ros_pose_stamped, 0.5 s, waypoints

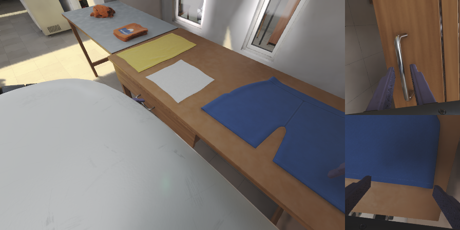R 566 -226 235, 0 0 -100, 0 -100 0, 128. L 374 624 47, 87 0 -50, 50 0 87, 32. Base. Head 49 52. Camera 120 57 685, 41 47 -78, 75 -66 0
right_pose: {position: {x: 0.5664, y: -0.2259, z: 0.2353}, orientation: {x: 1.000, y: 0.000, z: 0.000, w: 0.000}}
right_gripper: {position: 0.1280}
left_pose: {position: {x: 0.3740, y: 0.6245, z: 0.0471}, orientation: {x: 0.613, y: 0.610, z: 0.354, w: 0.356}}
left_gripper: {position: 0.0317}
base: {forward: 0.0000, left: 0.0000, turn_left: 0.000}
head: {pan: 0.848, tilt: 0.899}

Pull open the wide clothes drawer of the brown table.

right_pose: {position: {x: 0.5664, y: -0.2259, z: 0.2356}, orientation: {x: 1.000, y: 0.000, z: 0.000, w: 0.000}}
left_pose: {position: {x: 0.3843, y: 0.6262, z: 0.0415}, orientation: {x: 0.613, y: 0.612, z: 0.352, w: 0.354}}
